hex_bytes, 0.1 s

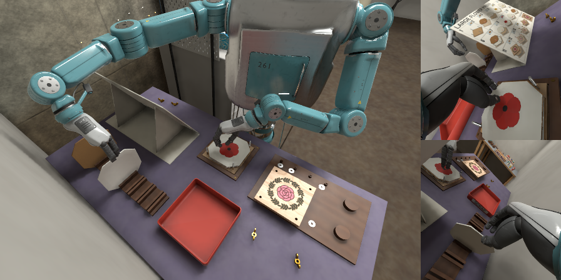R -318 481 360, -3 100 2, 80 3 -60, 18, tips 15 30 124, 21 63 126, 4 64 125. L 31 593 480, -25 97 -4, 96 26 14, 15, tips 15 -32 125, 21 -62 125, 4 -61 125. Base. Camera 656, -3 77 64, 100 3 0

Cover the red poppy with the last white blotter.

7FB806876800800800CD68008008008008008008008008007D77F675F7F28257ABBFE800800800800800800800800800800800800
